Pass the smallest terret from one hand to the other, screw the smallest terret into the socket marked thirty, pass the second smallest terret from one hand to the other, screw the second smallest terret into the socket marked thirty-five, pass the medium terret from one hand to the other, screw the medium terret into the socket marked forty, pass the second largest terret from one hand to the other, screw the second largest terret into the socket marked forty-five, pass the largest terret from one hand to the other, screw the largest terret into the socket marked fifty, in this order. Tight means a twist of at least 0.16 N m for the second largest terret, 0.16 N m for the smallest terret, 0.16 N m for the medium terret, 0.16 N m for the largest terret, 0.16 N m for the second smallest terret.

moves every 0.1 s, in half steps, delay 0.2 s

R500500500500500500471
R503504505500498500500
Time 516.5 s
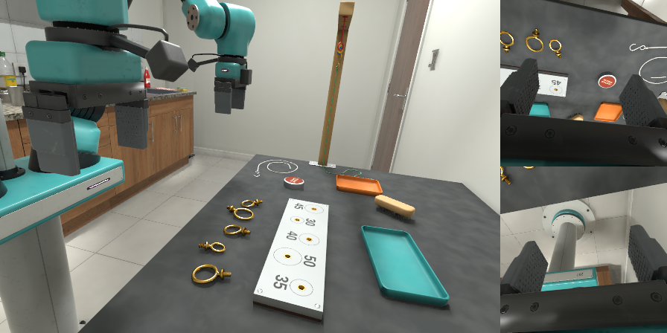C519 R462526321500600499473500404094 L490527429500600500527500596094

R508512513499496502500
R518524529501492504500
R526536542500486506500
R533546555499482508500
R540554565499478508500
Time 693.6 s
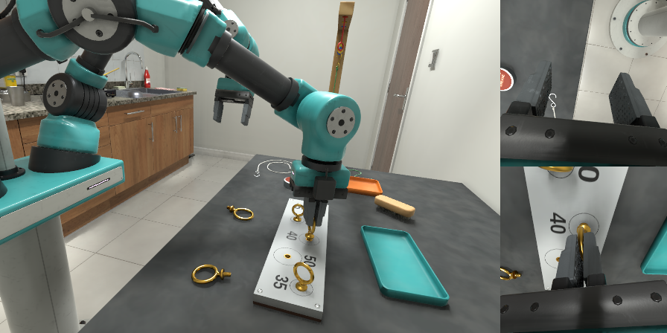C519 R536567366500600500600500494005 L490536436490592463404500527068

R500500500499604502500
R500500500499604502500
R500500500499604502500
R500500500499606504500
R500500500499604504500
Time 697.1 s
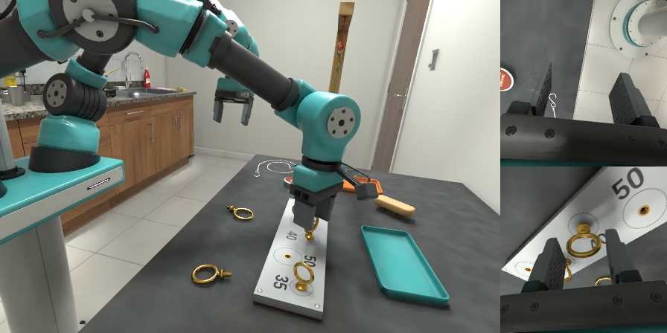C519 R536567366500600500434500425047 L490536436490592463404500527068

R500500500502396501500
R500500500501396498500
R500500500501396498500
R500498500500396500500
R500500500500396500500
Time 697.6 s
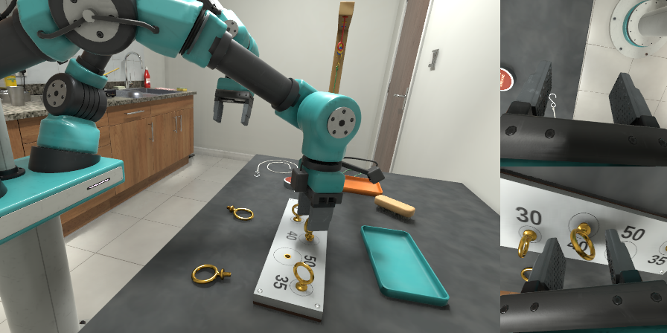C519 R536567366500600500527500404047 L490536436490592463404500527068

R502500501500396500500
R500500500500396500500
R500500500503396499500
R500500500503394499500
R500500500500396500500
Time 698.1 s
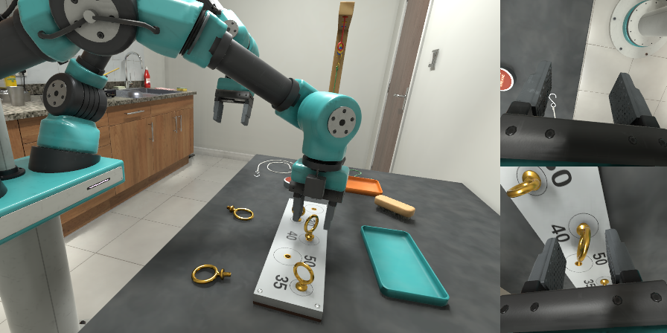C519 R536567366499600500595500470047 L490536436490592463404500527068

R500500500500398500500
R500500500501396498500
R500500500501394498500
R500500500500398500500
R500500500500398500500
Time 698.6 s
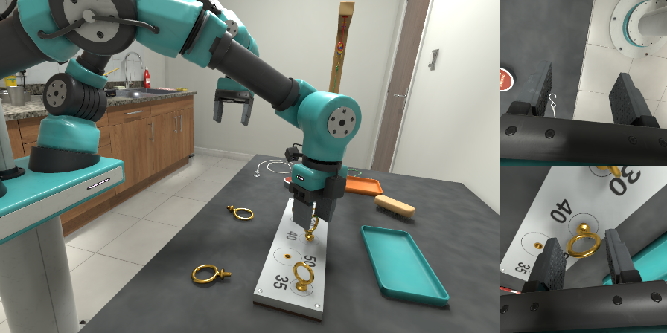C519 R536567366500600500577500564047 L490536436490592463404500527068

R500500500503396499460
R500500500502420501460
R500502500500458500460
R500502500500486500463
hold
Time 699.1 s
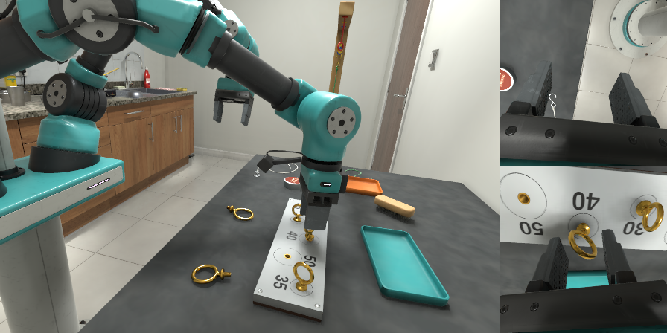C519 R536567366499600500496500600037 L490536436490592463404500527068

hold
hold
hold
hold
R500500500500544500500
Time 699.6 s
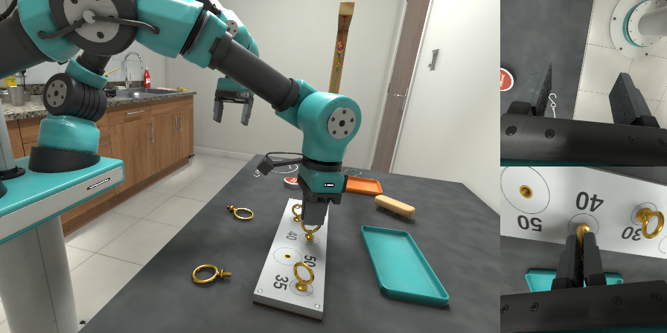C519 R536567366499600500489500599006 L490536436490592463404500527068

R500500500498590499500
R500500500498604499500
R500500500500604500500
R500500500500604500500
R500500500499604502500
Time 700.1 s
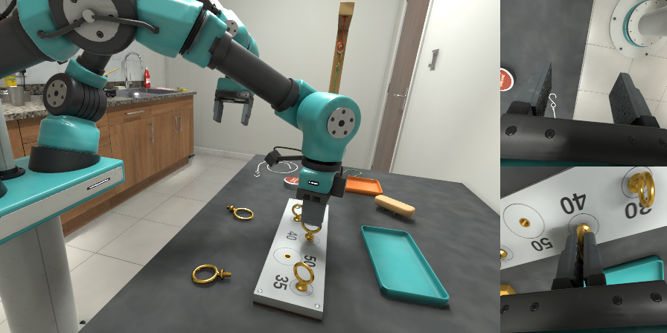C519 R536567366500600500550500587005 L490536436490592463404500527068

R500500500499604502500
R500500500497606501500
R500500500499606502500
R500500500499606502500
R500500500497604501500
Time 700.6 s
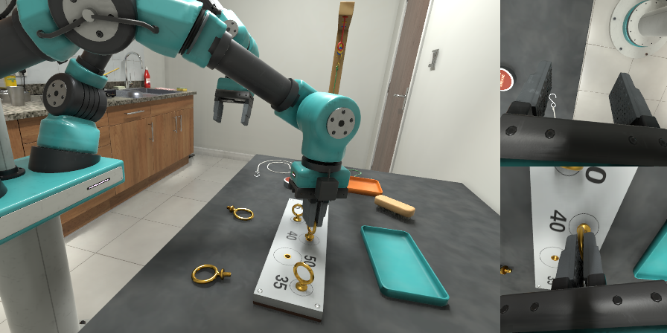C519 R536567366500600500600500505005 L490536436490592463404500527068

R500500500497604501500
R500500500499606502500
R500500500499604502500
R500500500499604502500
R500500500499604504500
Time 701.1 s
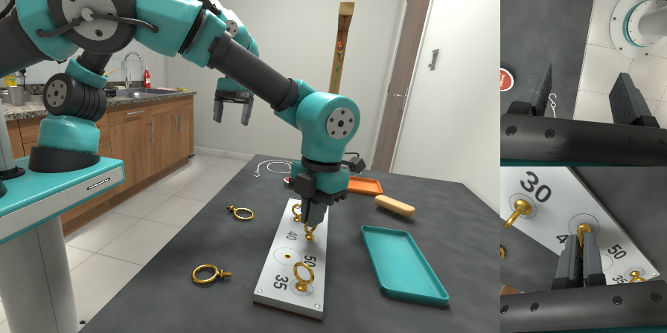C519 R536567366501600501558500418005 L490536436490592463404500527068

R500500500499604504500
R500500500499604504500
R500500500499604502500
R500498500501606503500
R500498500501606503500
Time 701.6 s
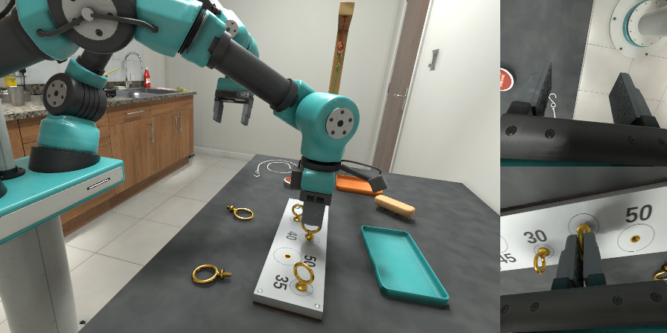C519 R536567366501600500464500407005 L490536436490592463404500527068

R500498500501604503500
R500498500501606503500
R500498500501604503500
R500498500502604501500
R500498500500604500500
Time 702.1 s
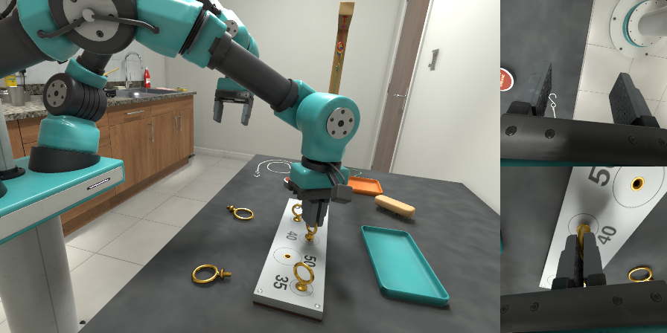C519 R536567366500600499402500480005 L490536436490592463404500527068

R500498500500602500500
R500498500500604500500
R500498500500606500523
R500498500500580500500
R500498500500538500500
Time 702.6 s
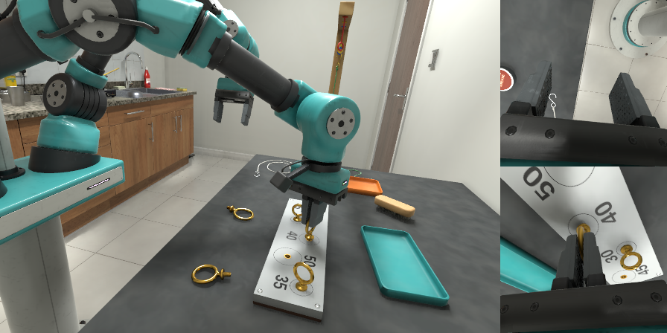C519 R536567366500600500431500572005 L490536436490592463404500527068

R500500500499512502500
hold
R500502500500500500500
hold
R500500500500500500519
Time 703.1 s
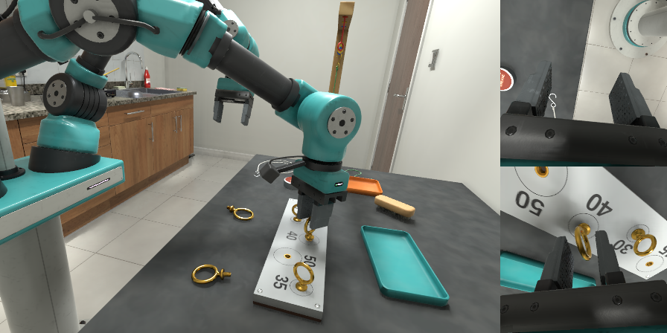C519 R536567366500600500453500588028 L490536436490592463404500527068

R500500500500472500500
R500500500500430500500
R500500500501404498500
R500500500503396499500
R500500500502396501500
R500500500500398500500
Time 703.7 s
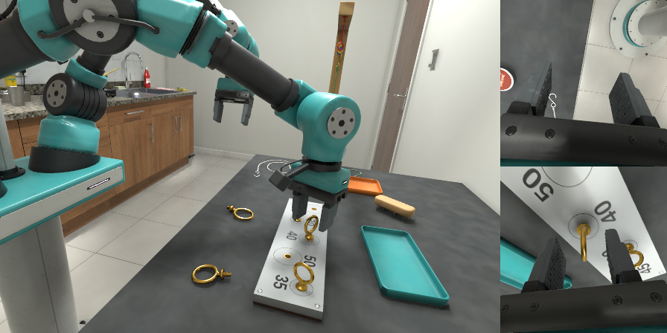C519 R536567366500600500419500559047 L490536436490592463404500527068

R500500500500396500500
R500500500500396500500
R500500500501396498500
R500500500503396499500
R500500500502398501500
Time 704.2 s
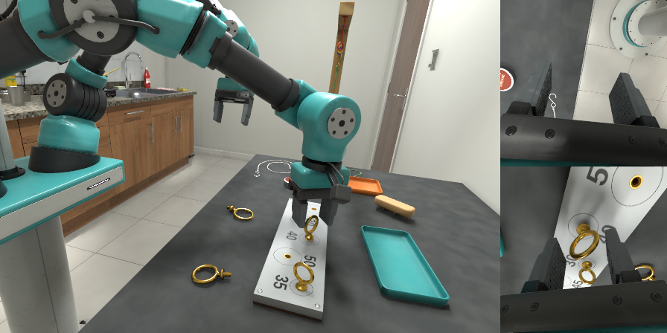C519 R536567366500600500407499464047 L490536436490592463404500527068

R500500500500396500500
R500500500500396500500
R500500500500396500500
R500500500501396498500
R500500500501396498500
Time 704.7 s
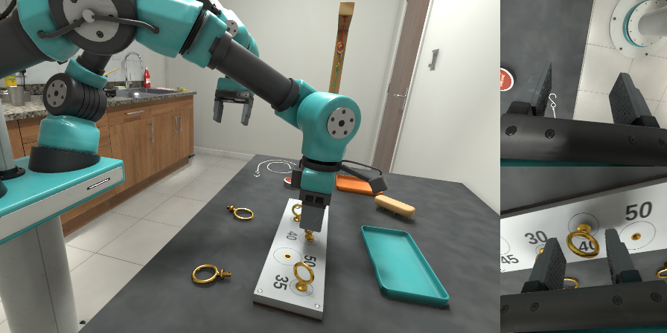C519 R536567366499600500479500402047 L490536436490592463404500527068

R500500500500394500500
R500500500500396500500
R500500500502398501500
R500500500502396501500
R500500500501396498500
